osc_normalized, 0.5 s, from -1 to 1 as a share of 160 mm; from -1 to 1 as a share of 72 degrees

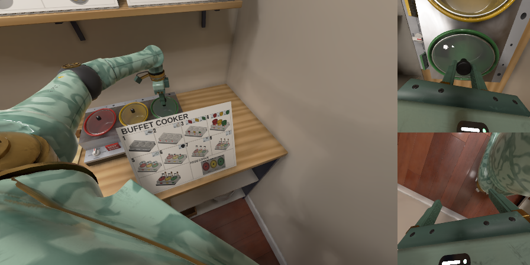R 84 -324 558, -26 0 -97, -1 100 0, 110. L 530 497 1008, 0 0 -100, 76 65 0, 32. Base. Head 30 50. Camera 105 39 1460, 56 32 -77, 50 -87 0

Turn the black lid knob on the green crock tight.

[0.000, 0.000, 0.000, 0.000, 0.000, 0.000, -1.00, -0.003, -0.003, -0.019, 0.000, -0.001, -0.774, 0.60, 0.000, 0.000, 0.000, 0.000, 0.000]
